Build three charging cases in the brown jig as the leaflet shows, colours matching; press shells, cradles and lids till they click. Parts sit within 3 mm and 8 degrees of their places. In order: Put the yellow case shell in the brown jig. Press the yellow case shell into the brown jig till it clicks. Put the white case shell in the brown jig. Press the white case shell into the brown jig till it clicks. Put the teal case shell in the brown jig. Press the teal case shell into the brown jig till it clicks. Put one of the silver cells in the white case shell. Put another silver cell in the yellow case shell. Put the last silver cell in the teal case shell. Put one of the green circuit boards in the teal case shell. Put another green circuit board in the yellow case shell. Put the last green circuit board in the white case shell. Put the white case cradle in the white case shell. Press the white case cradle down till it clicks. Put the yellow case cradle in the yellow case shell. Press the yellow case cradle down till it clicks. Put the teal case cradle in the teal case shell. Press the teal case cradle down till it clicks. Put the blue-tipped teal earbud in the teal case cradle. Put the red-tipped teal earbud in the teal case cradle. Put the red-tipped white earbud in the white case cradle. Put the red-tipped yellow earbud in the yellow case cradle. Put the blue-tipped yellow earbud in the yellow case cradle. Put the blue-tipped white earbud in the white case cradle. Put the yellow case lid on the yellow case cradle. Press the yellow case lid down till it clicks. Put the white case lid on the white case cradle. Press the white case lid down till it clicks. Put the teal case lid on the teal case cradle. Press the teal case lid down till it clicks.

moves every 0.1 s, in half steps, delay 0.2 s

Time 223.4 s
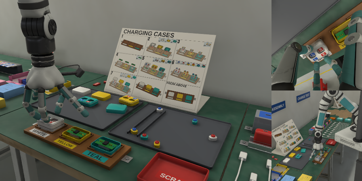C520 R438577409500600500448500414043t500471647i612464630m518524647r483524647l387463629e434417379

R521486516500502500500t500491500m505507500r495507500
R538484533500504500500t500490500i500500501m506509500r493509500
R554488547500504500500t500492500i499500501m505507500
R566492555500506500500i500500501
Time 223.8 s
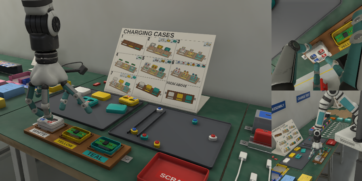C520 R442575413500600500447500415059t500462647i613463629m522530647r478530647l387463629e436417378

R572496560500506500500
R574498564501506498500
R574498564501506498500
R574498561500508500500
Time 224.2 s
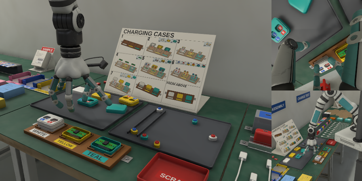C520 R457574426499600500444500417069t500457647i613463629m525534647r475534647l387463629e444421380

R574498561500508500500
R572498563501506498500
R572498563501506498500
R574500561501506498500
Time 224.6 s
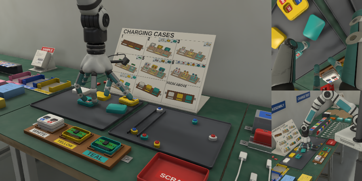C520 R474574440499600500439499420069t500457647i613463629m525535647r475534647l387463629e452429384

R574502561501506498500
R569506557501506498500
R559512551501506498500
R542520537
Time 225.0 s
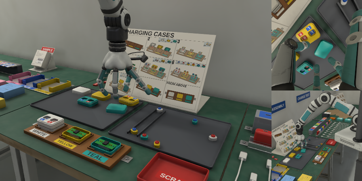C520 R490575454500600500436499423069t500457647i613463629m525535647r475534647l387463629e459440388

R527524521500502500500
R512516508
hold
hold
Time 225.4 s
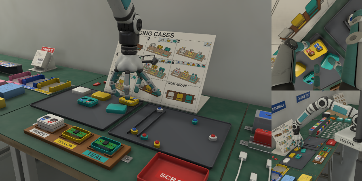C520 R496580460499600499434499425069t500457647i613463629m525535647r475534647l387463629e463450391

hold
R500506497501500498500
R500514497
R498520496
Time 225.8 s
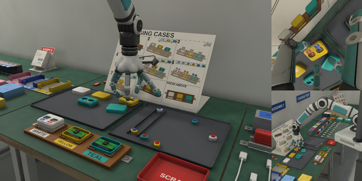C520 R496580460500600500434500425069t500457647i613463629m525535647r475534647l387463629e462450391

R500518497
R500512497
R500508497
hold
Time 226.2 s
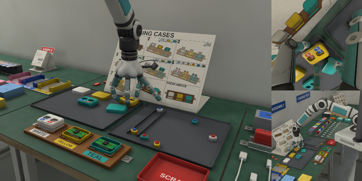C520 R496584460500600500434500425069t500457647i613463629m525535647r475534647l387463629e463453392

hold
Rt500502500m499499500r502498500
Rt500505500m497496500r504495500
Rt500505500
Rt500505500m497496500r503495499
